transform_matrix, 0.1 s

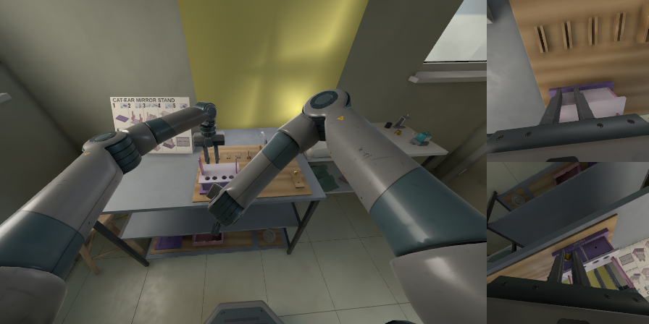R 545 32 55, 71 2 -71, 38 84 40, 17. L 705 110 51, -21 -1 -98, 3 -100 0, 30. Base. Head -3 42. Camera 140 -4 589, 74 -4 -67, -5 -100 0
right matrix: -0.598 0.377 0.707 0.545 0.549 0.835 0.020 0.032 -0.583 0.400 -0.707 0.055; gripper: 0.017
left matrix: 0.977 0.030 -0.209 0.705 0.029 -1.000 -0.007 0.110 -0.210 0.001 -0.978 0.051; gripper: 0.030
base: 0.000 0.000 0.000
head: -0.053 0.733

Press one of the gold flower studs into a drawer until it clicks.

right matrix: -0.702 0.083 0.707 0.537 0.136 0.991 0.019 0.088 -0.699 0.109 -0.707 0.049; gripper: 0.000
left matrix: 0.978 0.030 -0.209 0.705 0.030 -1.000 -0.006 0.110 -0.209 0.000 -0.978 0.051
head: -0.051 0.734
